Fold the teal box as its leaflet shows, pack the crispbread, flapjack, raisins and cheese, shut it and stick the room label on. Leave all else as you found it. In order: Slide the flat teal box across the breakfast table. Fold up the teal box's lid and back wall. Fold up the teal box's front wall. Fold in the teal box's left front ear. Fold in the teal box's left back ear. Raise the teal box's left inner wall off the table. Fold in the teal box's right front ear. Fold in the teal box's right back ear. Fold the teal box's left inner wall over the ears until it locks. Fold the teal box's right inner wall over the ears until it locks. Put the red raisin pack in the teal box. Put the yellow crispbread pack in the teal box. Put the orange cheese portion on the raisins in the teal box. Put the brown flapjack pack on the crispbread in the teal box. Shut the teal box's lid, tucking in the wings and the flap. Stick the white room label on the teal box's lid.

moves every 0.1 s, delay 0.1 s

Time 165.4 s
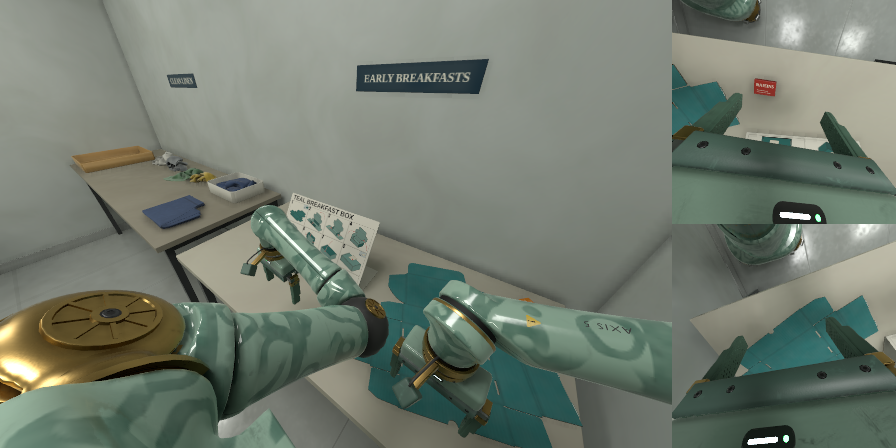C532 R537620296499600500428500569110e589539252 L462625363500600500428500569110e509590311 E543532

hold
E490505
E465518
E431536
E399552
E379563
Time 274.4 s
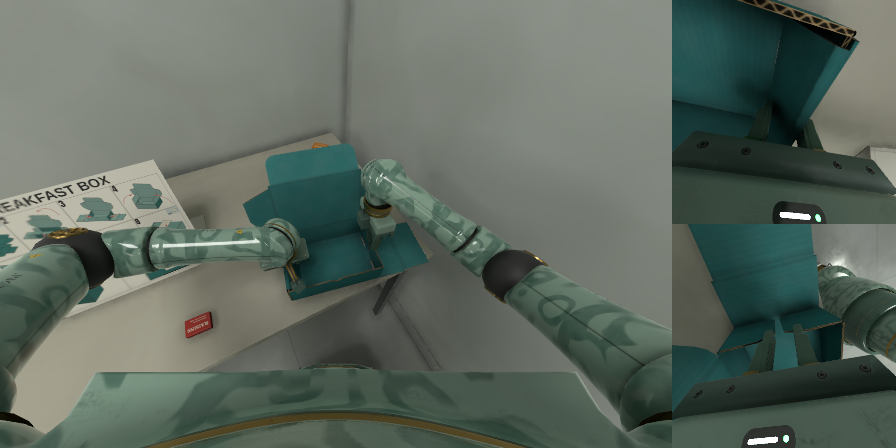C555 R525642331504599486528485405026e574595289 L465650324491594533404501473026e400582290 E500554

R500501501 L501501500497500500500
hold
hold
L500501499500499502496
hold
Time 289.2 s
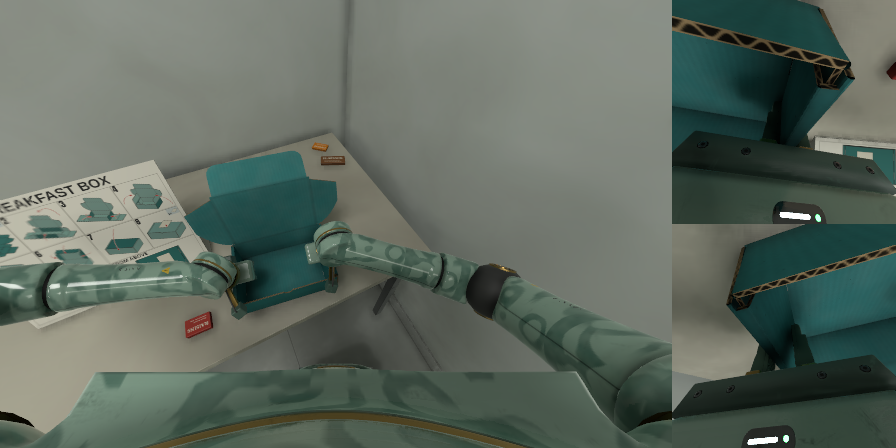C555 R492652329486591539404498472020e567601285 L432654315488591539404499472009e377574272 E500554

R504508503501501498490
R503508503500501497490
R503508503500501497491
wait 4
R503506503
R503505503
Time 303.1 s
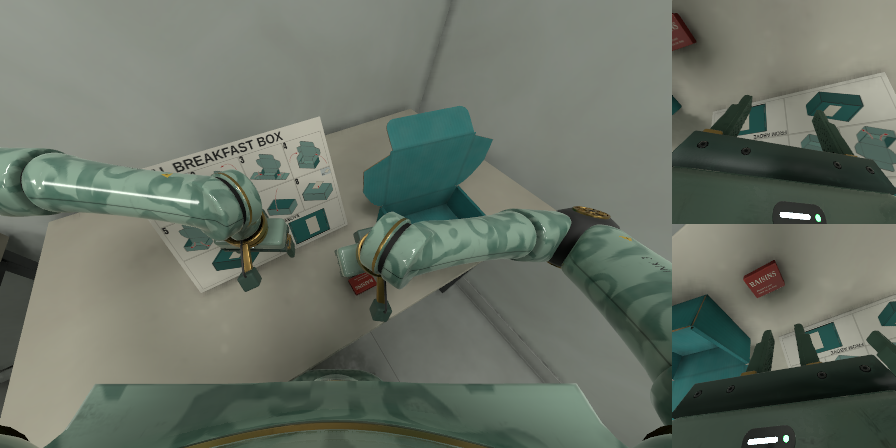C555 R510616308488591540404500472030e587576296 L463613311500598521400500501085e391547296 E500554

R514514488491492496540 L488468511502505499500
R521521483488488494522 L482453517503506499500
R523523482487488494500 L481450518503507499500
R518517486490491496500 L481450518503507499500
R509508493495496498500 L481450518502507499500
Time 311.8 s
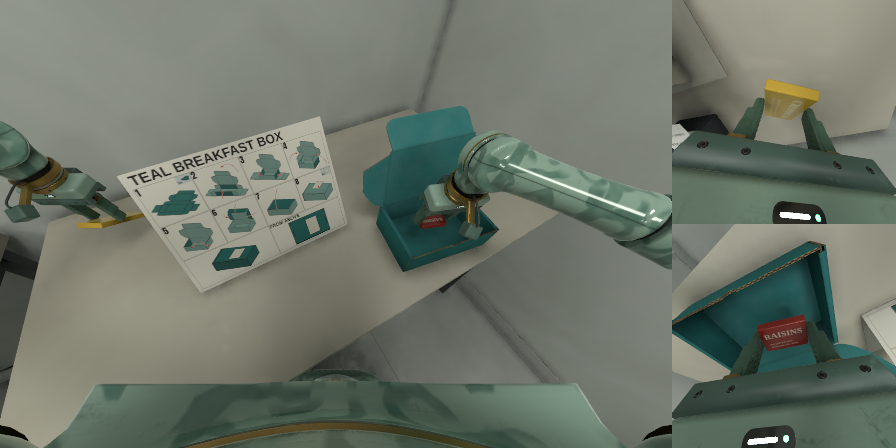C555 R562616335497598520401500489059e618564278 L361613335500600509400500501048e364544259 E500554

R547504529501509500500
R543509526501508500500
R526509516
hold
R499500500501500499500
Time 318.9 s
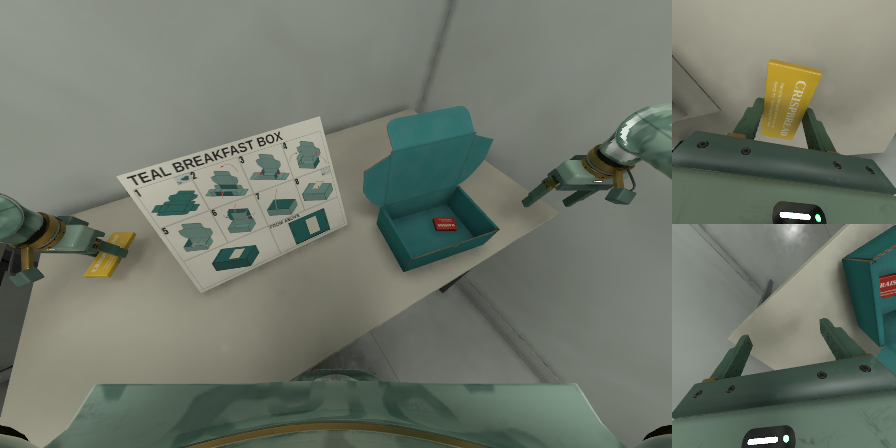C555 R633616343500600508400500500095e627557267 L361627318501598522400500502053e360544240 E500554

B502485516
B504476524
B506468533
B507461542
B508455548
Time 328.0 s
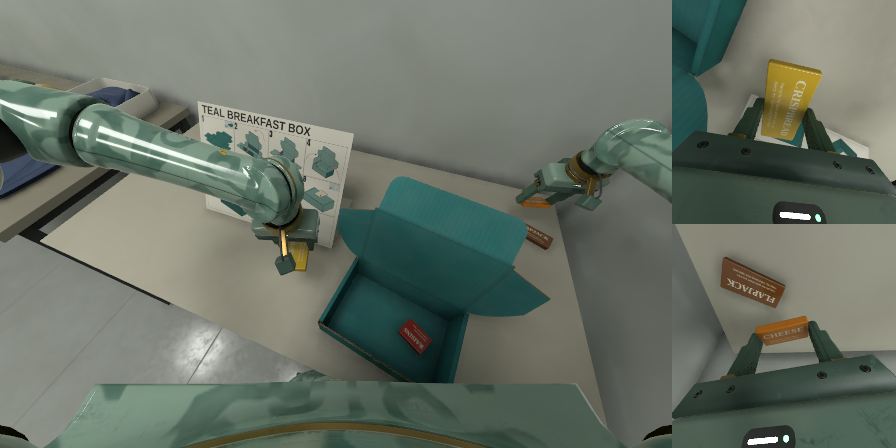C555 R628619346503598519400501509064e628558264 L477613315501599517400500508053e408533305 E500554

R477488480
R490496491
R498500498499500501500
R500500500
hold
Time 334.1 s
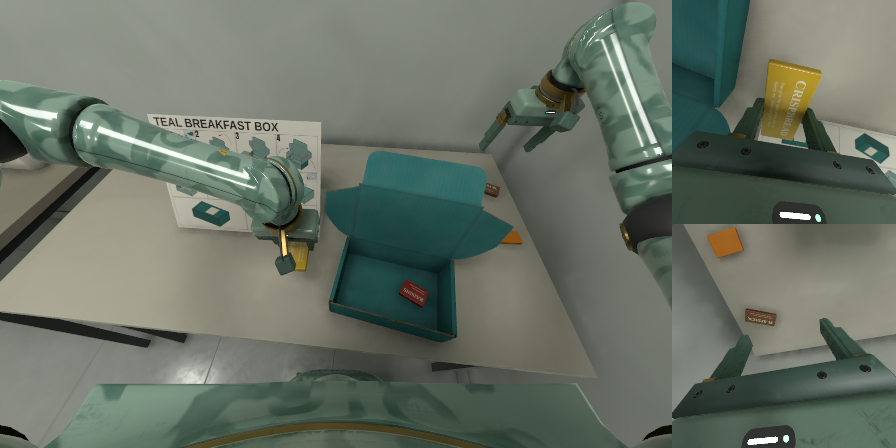C555 R602594362500599515400500505095e611567284 L477613315501599517400500508053e408533305 E500554

R526539462
R525538462
R526538462499500500500
R526538462
R526538463
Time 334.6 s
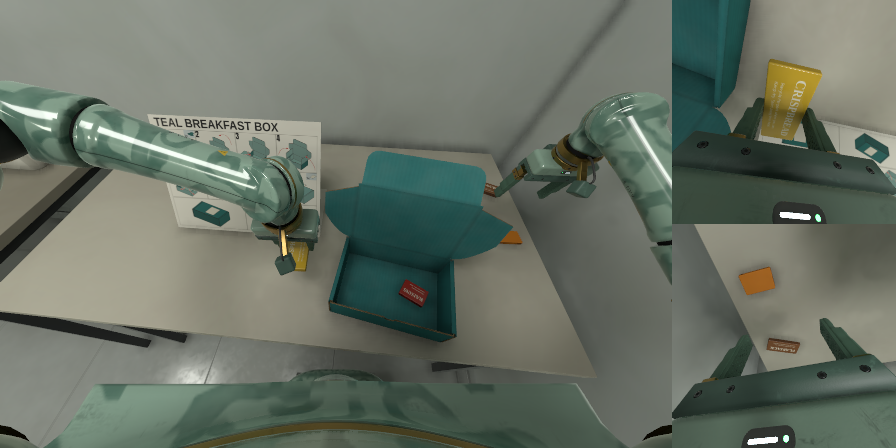C555 R615614342501599515400500505095e622576262 L477613315501599517400500508053e408533305 E500554

R523535465e512506461
R515522477
hold
hold
hold
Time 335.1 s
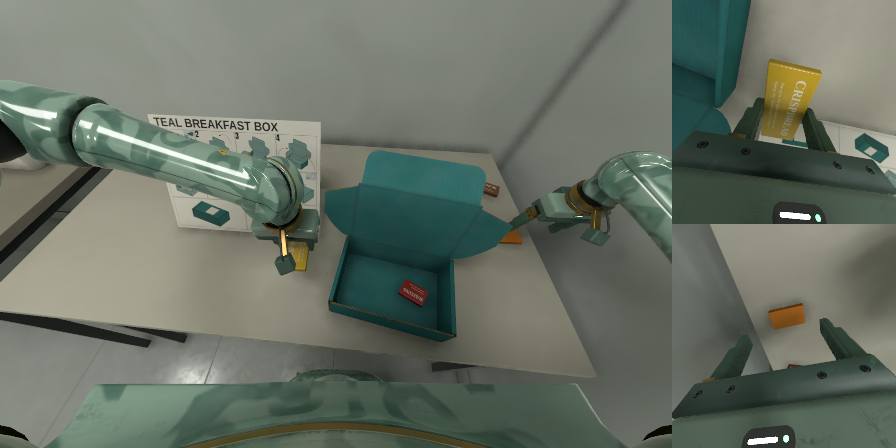C555 R623625331500599515400500505095e625577251 L477613315501598517400500508053e408533305 E500554

hold
hold
hold
R499500500
hold
hold
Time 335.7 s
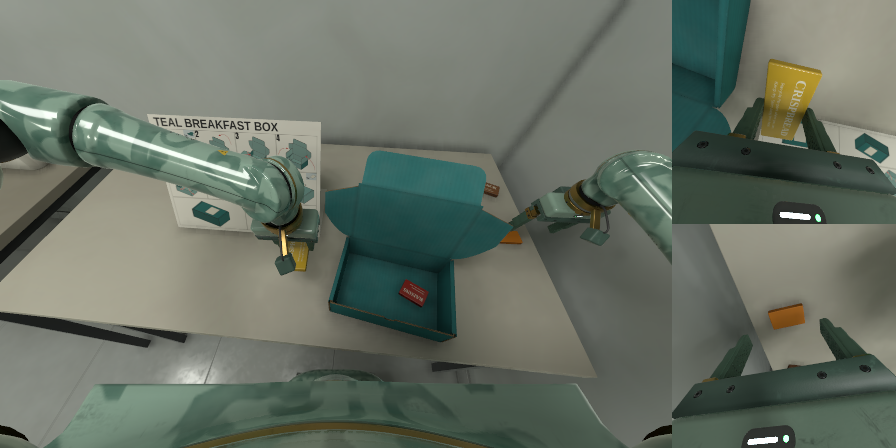C555 R623626331500599515400500505095e625577251 L477613315501598517400500508053e408533305 E500554

hold
R498517506499501500500
R497532511
R497535511
R499527506500500499500
R499522503
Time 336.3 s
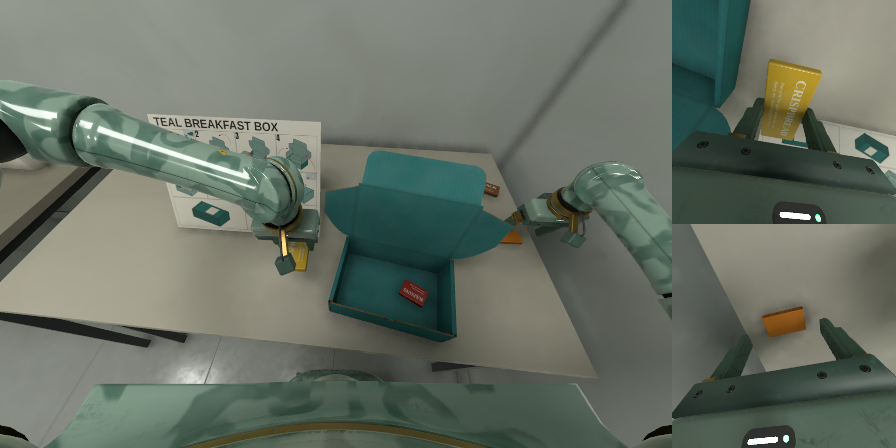C555 R622637334500599513400500506095e620584255 L477613315501599517400500508053e408533305 E500554

R499518502
R500511501
R500504500
hold
R500499500501500500461
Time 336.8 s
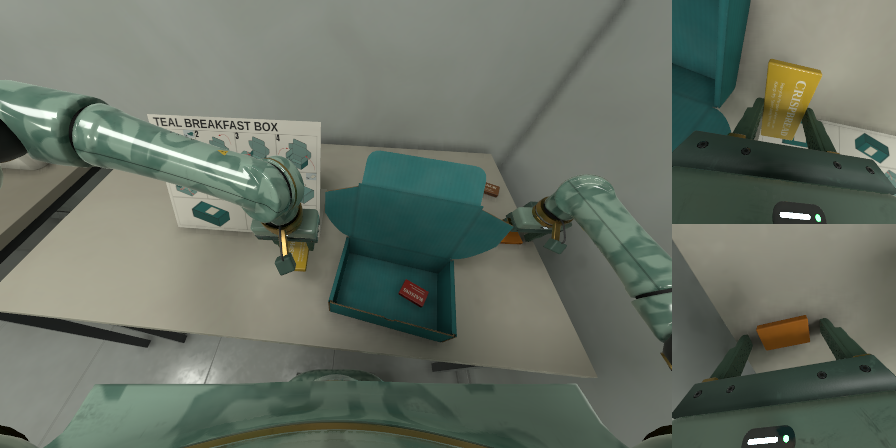C555 R622644335501599513400500506095e618586255 L477613315501598517400500508053e408533305 E500554

hold
R500500500500500500500
R500500499
hold
hold
R500500500500500500490
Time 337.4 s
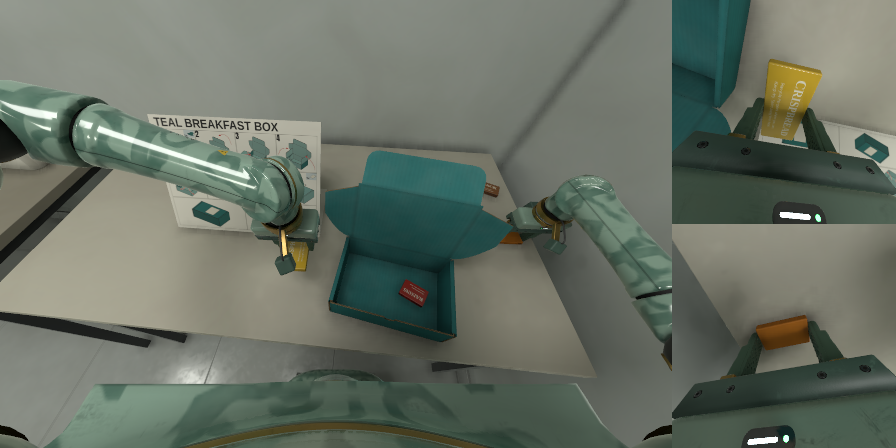C555 R622644335501599514400500506064e618586255 L477613315501598517400500508053e408533305 E500554

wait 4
R500486499
R500472499
R500465499
R500468499
R500479499
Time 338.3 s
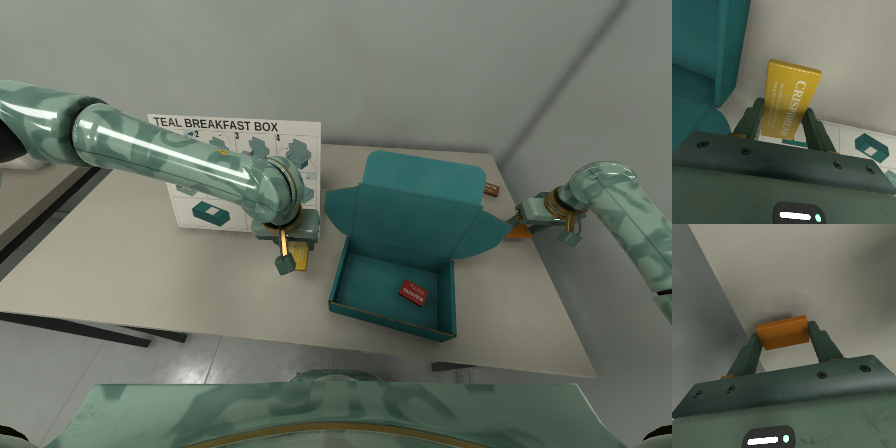C555 R622631335501599514400501506064e622581255 L477613315501598517400500508053e408533305 E500554

hold
hold
hold
B499504495
B494513481
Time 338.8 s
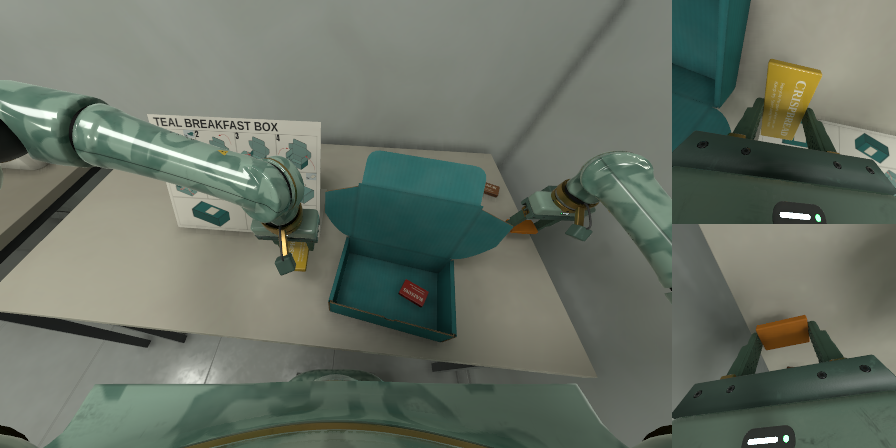C555 R622630335501599514400500506064e622580255 L477613315501599517400500508053e408533305 E500554

B488524463
B483532450
B483532448
B486527456
B492516474
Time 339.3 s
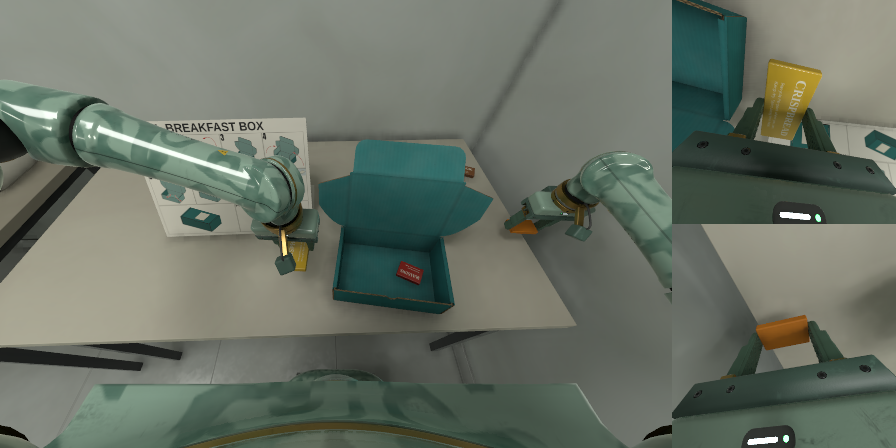C555 R622629335501599514400500506064e623580256 L477613316501598517400500508053e409533306 E500555

hold
hold
hold
hold
hold
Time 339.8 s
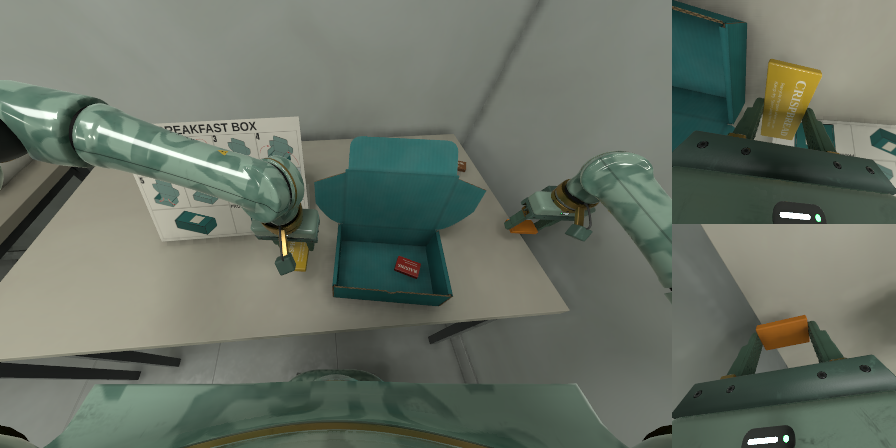C555 R622629335501599514400500506064e622580255 L477613315501598517400500508053e408533305 E500554

hold
R498499499 L504500500
R489496492 L523499500501499500500
R480492485 L545499500501498500500
R475490481 L558499501502497500500
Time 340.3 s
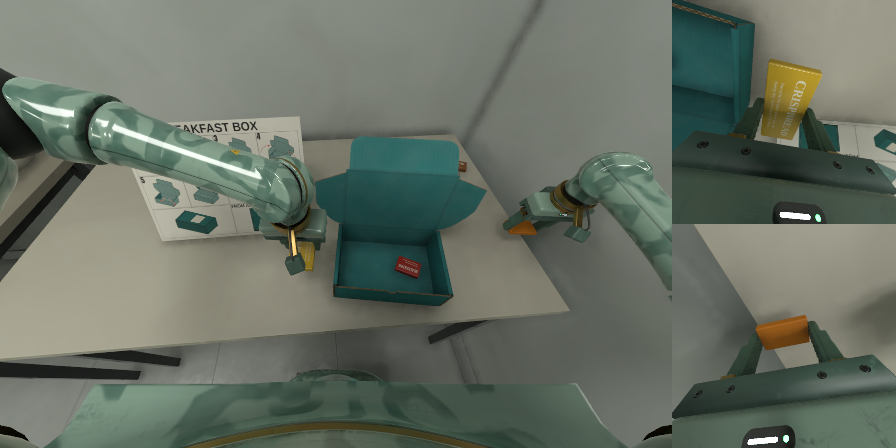C555 R618628332502599514400501506064e624579253 L486613316501598518400500506053e418532308 E500554

R474490480500499501500 L560500501502497500500
R472490480 L558502501502497499500
R472490481 L555509500502497499500
R473490481501500501500 L540526500
R474490481e505493491 L523543500501499499500
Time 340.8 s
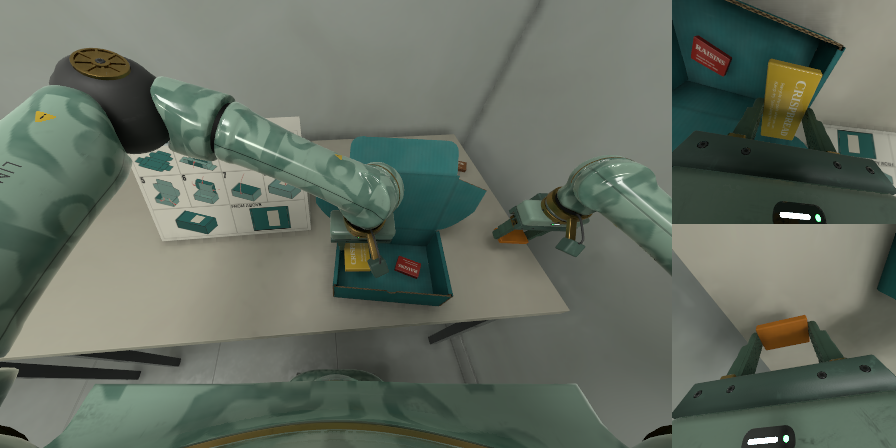C555 R606623324501599515400500506064e627575248 L512616316499598520400499501053e443534311 E500554

R473490480e504494494 L509548500
R473490481e503494497 L502544500
R473490481500499500500 L499536500
R473490481 L498527500500500500516
R473490480 L499515499
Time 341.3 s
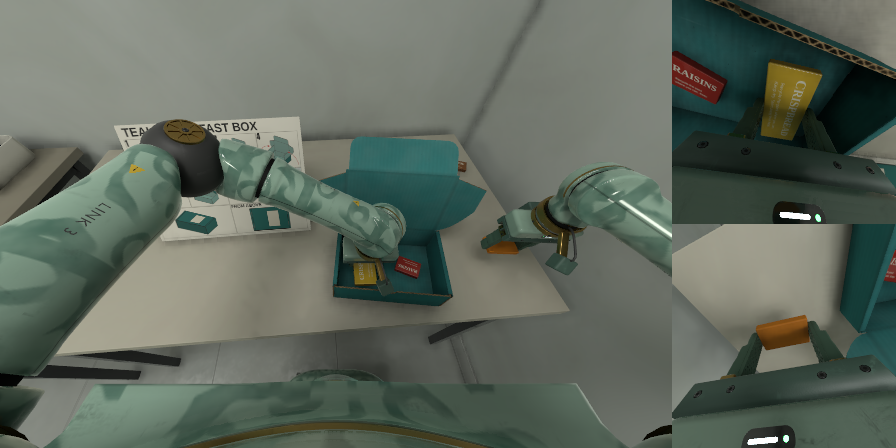C555 R591618314501599516400501505064e630570245 L516639316500598520400500500062e451552309 E500554

R473490481 L499501500
R474490481501500501500 L500478500
R472491483 L499458500
R464496492499499500500 L499448500
R455500503498498500500e475531539 L496448500
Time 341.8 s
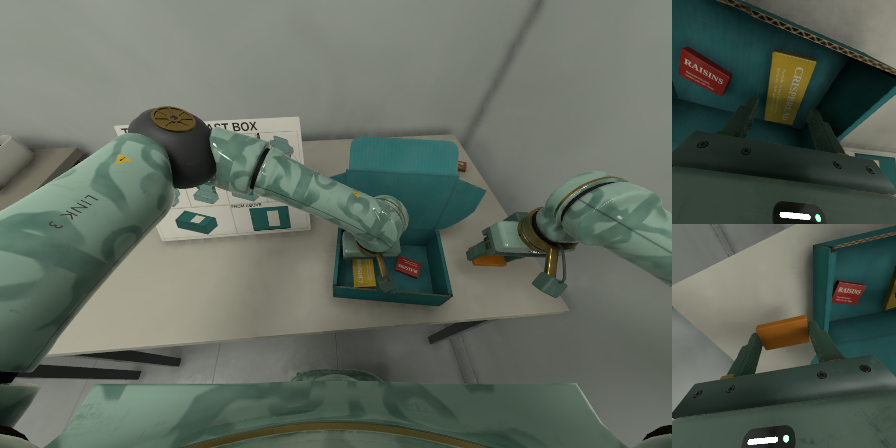C555 R576614306501599517400500505064e628572250 L516626316500598521400500500069e449543311 E500554

R449502509e468532547 L482459500500500500500
R448503510499498501500e465524546 L465472499
R449506509499498501500e464519542 L453486499
R452512508498498501500e463519533 L447494499
R467527506e469527511 L445500498
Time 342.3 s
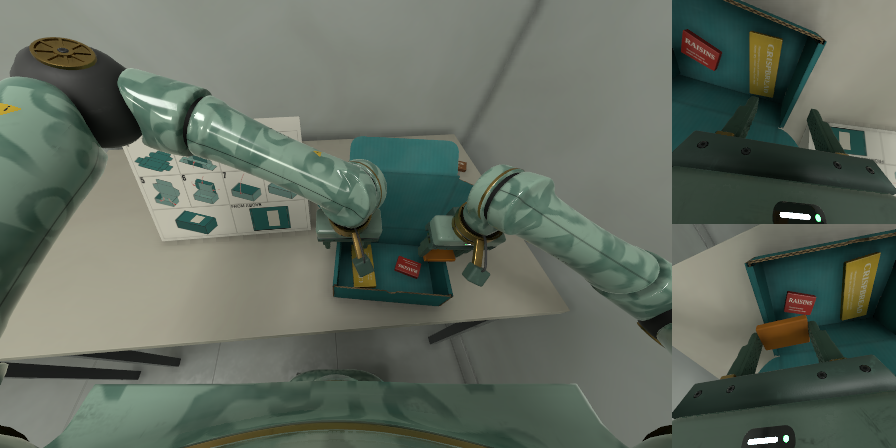C555 R552616310500599515400500501064e615582268 L501613316500598521400500501069e437532311 E500554

R482539504e476533489 L445500498
R493542501 L445500498
R498536500 L445500498
R501528501 L445501498
R502522500501500500515 L448501498
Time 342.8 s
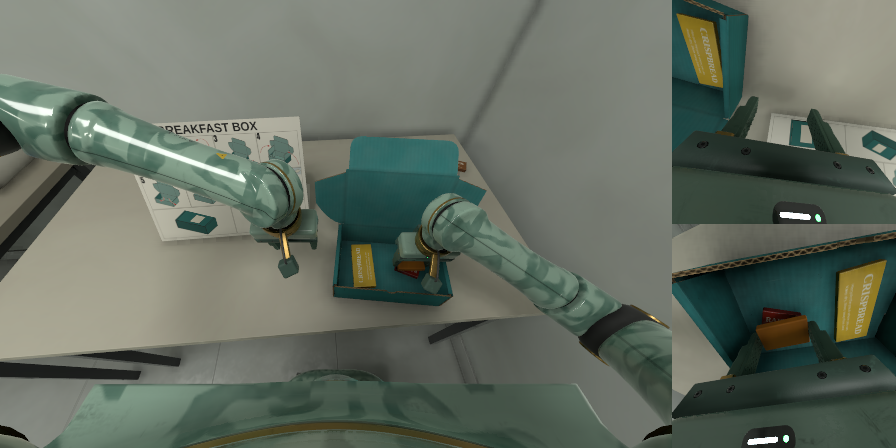C555 R545635312500599513400500500064e603596266 L473613315501598521400500501069e409531305 E500554

R501512500 L467500498
R501504499
hold
R501497500 L500500500
R500478499
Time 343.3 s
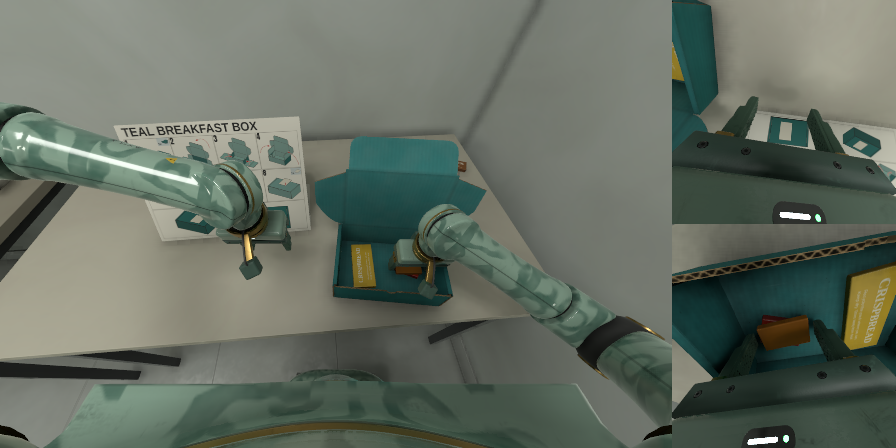C555 R545639312500599514400500500079e602598263 L462613315500598521400500500069e395532298 E500554

R500458499
R503449499
R509451499499499499496e515468524
R524466502500493499500
R538482505501486500500
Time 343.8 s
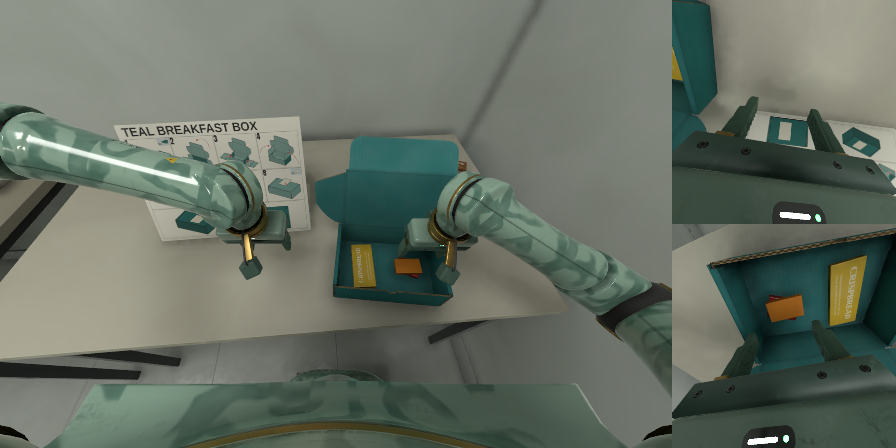C555 R549617312500599515400500497075e609586272 L462613315500598521400500500069e395532298 E500554

R549494506501483500500e527495465
R552498507501483500500e523497463
R552499508501483499500e520496464
R552499509502483499500e516495468
R552499509502483499500e512496472
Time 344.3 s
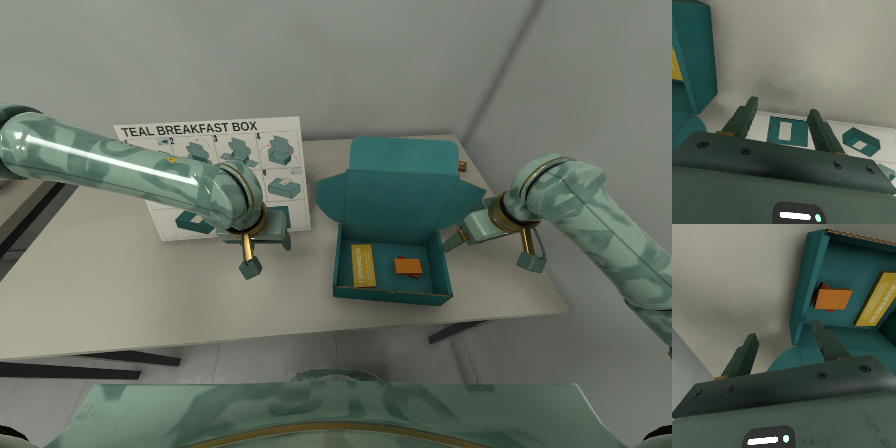C555 R575616316493599515406499467075e621583254 L462613315500598521400500500069e395532298 E500554

R552500510502483499500e508498478
R548500517502483499500e503500490
R545500525502482499500e497503504
R538499534502482499500e490505521
R533499541502483499500e485506533
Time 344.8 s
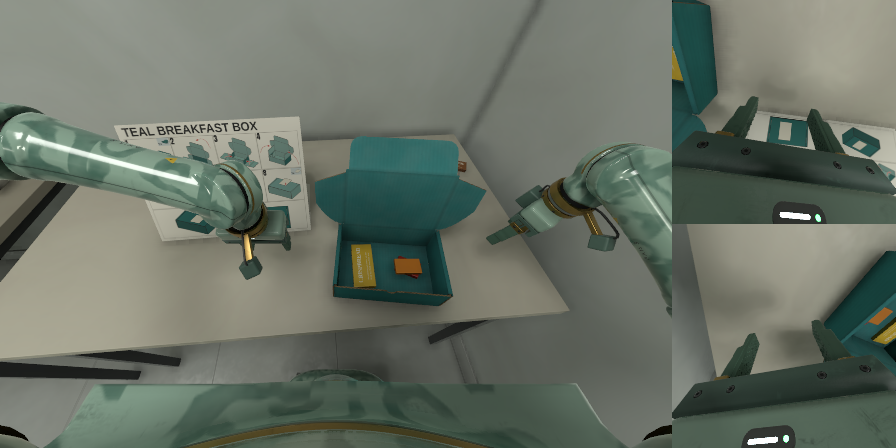C555 R599616326487598515421499439075e621584252 L462613315500598521400500500069e395532298 E500554

R528499545502484499500e482503541
R525499543502485499500e480499542
R516498528502490499500e486498528
R505499510501496499500
hold
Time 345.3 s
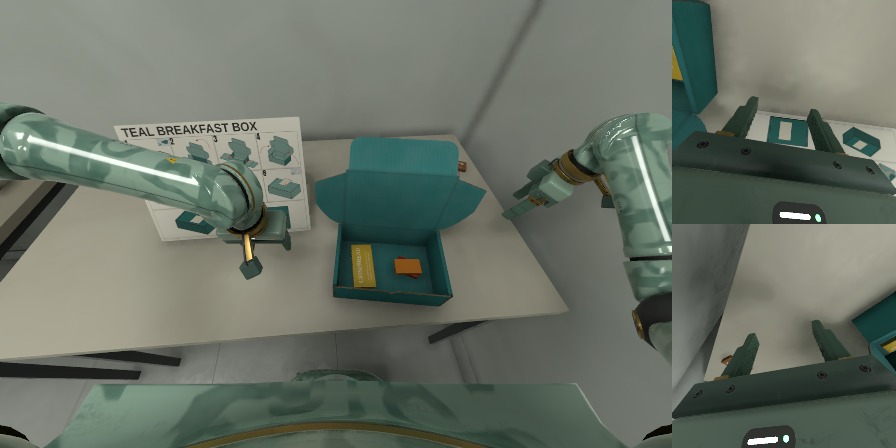C555 R610616342483598513435499424075e614584266 L462613315500598521400500500069e395532298 E500554

hold
hold
B503496506
B507490517
B513483530
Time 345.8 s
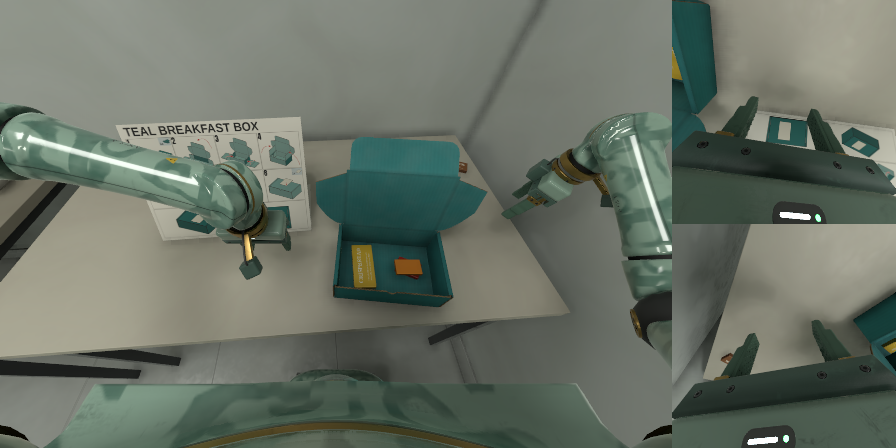C555 R610616342484598514435500424075e614584266 L462613315500598521400500500069e395532299 E500555

B518477541
B522472549
B525468555
R500499500 B527466559
B526467558
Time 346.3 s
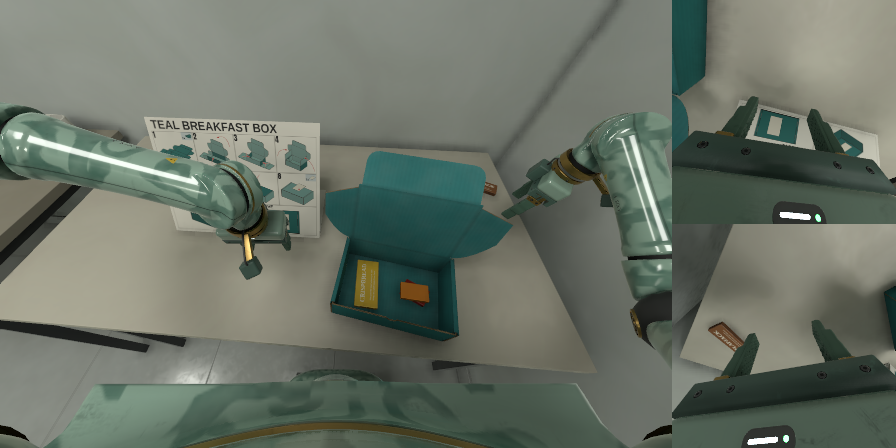C555 R609616342484598514435500424075e614584267 L462613315500598521400500500069e395532298 E500555

B525468555
B522472548
B518477539
B513483529
B507491516
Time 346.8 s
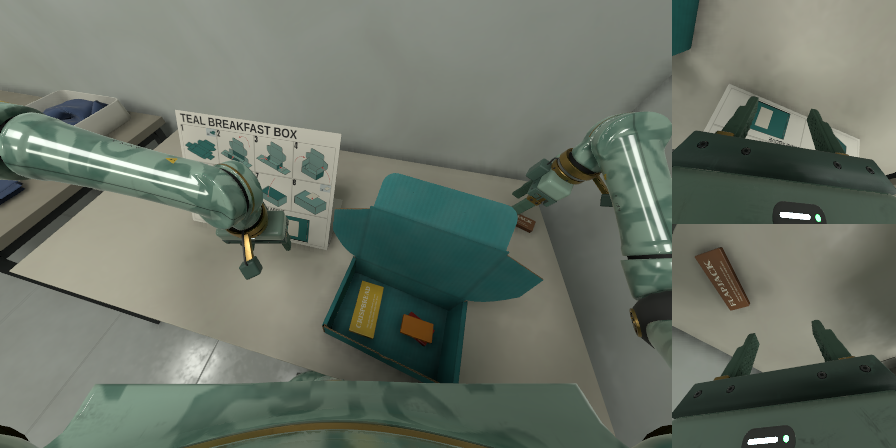C555 R609616342484598513435500424075e614584266 L462613315500598521400500500069e395532298 E500554

hold
hold
hold
hold
R520506500
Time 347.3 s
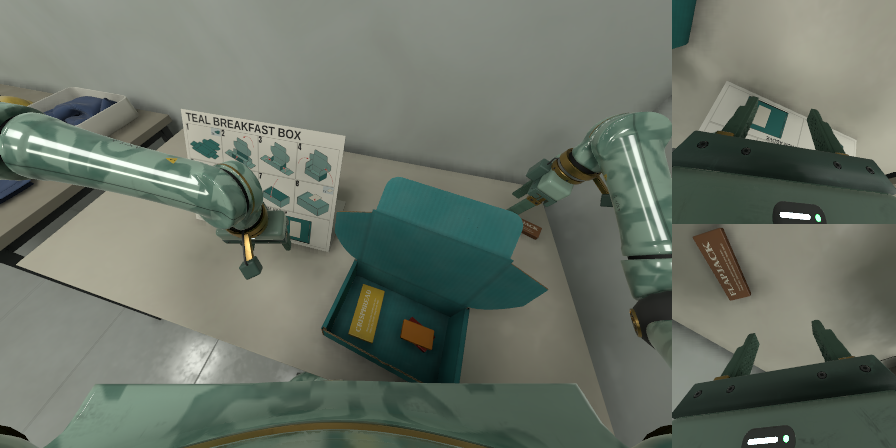C555 R609616342484598513435500424075e614584267 L462613315500598521400500500069e395532298 E500554

R540512500
R551515500
R551515500500500499500
R551515500
R547514500
